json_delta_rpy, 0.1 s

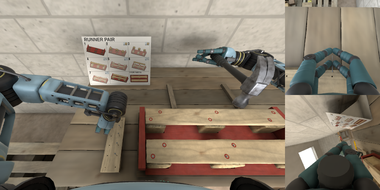R 587 -273 236, 25 97 0, -32 8 -95, 0, tips 19 21 128, 19 29 141, -19 6 138, -19 -12 140. L 329 194 6, 0 49 -87, 100 0 0, 0, tips 19 7 131, 19 -7 131, -19 -8 131, -19 8 131. Base. Head 0 50. Camera 131 -2 489, 63 0 -77, 0 -100 0

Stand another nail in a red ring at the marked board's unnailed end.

{"right": {"middle": {"middle_x": 0.0, "middle_y": -1.0, "middle_z": -0.2}}}
